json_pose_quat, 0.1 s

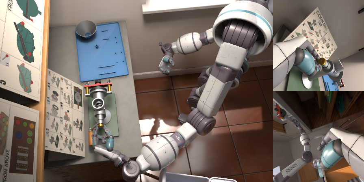R 288 131 762, -60 42 68, 13 89 -43, 20, tips 21 30 153, 22 87 155, 8 54 93. L 393 764 1017, 60 -80 0, -79 -60 9, 0, tips 18 -45 151, 24 -75 154, 9 -56 79. Base. Camera 56 1025 2225, 21 -39 -90, -87 -49 0
{"right": {"position": [0.288, 0.131, 0.762], "rotation": [0.916, -0.234, -0.325, 0.010], "gripper": 0.020, "thumb": [0.021, 0.030, 0.153], "index": [0.022, 0.087, 0.155], "middle": [0.008, 0.054, 0.093]}, "left": {"position": [0.393, 0.764, 1.017], "rotation": [0.342, 0.647, -0.288, 0.618], "gripper": 0.000, "thumb": [0.018, -0.045, 0.151], "index": [0.024, -0.075, 0.154], "middle": [0.009, -0.056, 0.079]}, "base": [0.000, 0.000, 0.000]}

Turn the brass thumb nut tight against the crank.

{"right": {"position": [0.286, 0.129, 0.762], "rotation": [0.917, -0.232, -0.325, 0.010], "index": [0.022, 0.087, 0.154]}, "left": {"position": [0.391, 0.762, 1.022], "rotation": [0.340, 0.646, -0.290, 0.619], "thumb": [0.024, -0.062, 0.144], "index": [0.029, -0.051, 0.144]}}
